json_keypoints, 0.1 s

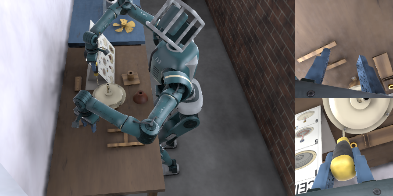R 480 -38 265, 1 0 -100, 4 100 0, 29. L 455 391 281, 0 -1 -100, 81 -58 1, 46. Base. Camera 221 1126 1371, -3 -64 -76, -100 1 3
{"right": {"points": [478.8, -38.2, 385.4, 478.7, -62.4, 265.4, 480.6, -13.8, 265.5]}, "left": {"points": [455.3, 391.9, 401.3, 482.2, 372.0, 281.5, 428.7, 410.0, 281.1]}, "base": [0.0, 0.0, 0.000]}

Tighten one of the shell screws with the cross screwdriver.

{"right": {"points": [479.9, -36.5, 385.8, 484.8, -45.0, 265.8, 476.1, -27.0, 265.8]}, "left": {"points": [455.2, 391.9, 401.1, 482.1, 372.0, 281.3, 428.6, 410.0, 280.9]}}
